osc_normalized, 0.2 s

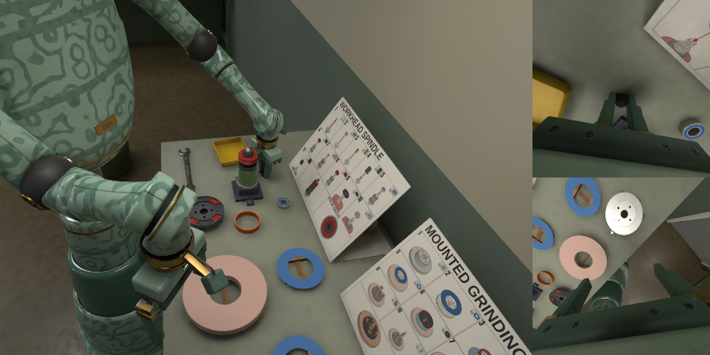R 468 -238 279, 0 0 -100, 0 -100 0, 110. L 364 392 14, -1 1 -100, 86 -52 -1, 20. Base. Camera 684 -469 811, -25 70 -67, 92 39 6

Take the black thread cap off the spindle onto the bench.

[0.000, 0.000, 0.000, 0.000, 0.000, 0.000, -1.00, 0.000, 0.000, 0.000, 0.000, 0.000, 0.000, 0.38, 0.000, 0.000, 0.000]
